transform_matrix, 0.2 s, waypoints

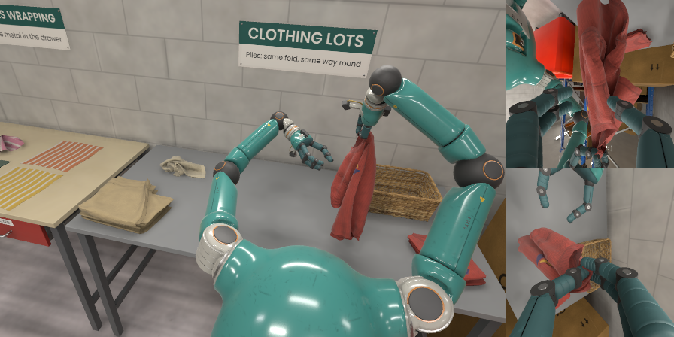R 521 -68 462, 59 5 -81, 80 5 59, 0, tips 0 -7 144, 12 -4 143, -12 5 147. L 538 30 319, -45 -83 -34, 88 -47 -1, 47, tips 0 33 146, 12 -31 146, -12 -31 146. Base. Camera -399 9 828, 82 24 -52, 31 -95 4
right matrix: -0.065 0.804 0.591 0.521 0.998 0.046 0.047 -0.068 0.011 0.593 -0.805 0.462; gripper: 0.000; thumb: 0.000 -0.007 0.144; index: 0.012 -0.004 0.143; middle: -0.012 0.005 0.147
left matrix: 0.155 0.881 -0.446 0.538 0.307 -0.472 -0.826 0.030 -0.939 -0.009 -0.344 0.319; gripper: 0.047; thumb: 0.000 0.033 0.146; index: 0.012 -0.031 0.146; middle: -0.012 -0.031 0.146
base: 0.000 0.000 0.000

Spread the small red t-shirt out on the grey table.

right matrix: -0.065 0.797 0.601 0.513 0.998 0.047 0.047 -0.068 0.009 0.602 -0.798 0.464; thumb: 0.000 0.016 0.130; index: 0.012 -0.017 0.136; middle: -0.012 -0.018 0.135
left matrix: 0.182 0.846 -0.500 0.538 0.301 -0.532 -0.791 0.024 -0.936 -0.006 -0.352 0.325; middle: -0.012 -0.031 0.147
